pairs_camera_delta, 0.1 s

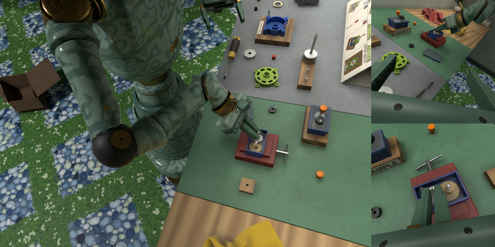R 204 30 797, 72 60 35, -47 79 -39, 6. L 136 -350 942, 22 92 -32, -98 21 -7, 110. Base. Camera 798, -16 -51 -84

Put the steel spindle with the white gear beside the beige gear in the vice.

R: position x=+0 y=+0 z=+0 grip=+13 | L: position x=+0 y=+0 z=+0 | base forward=+0 left=+0 turn_left=+0.0
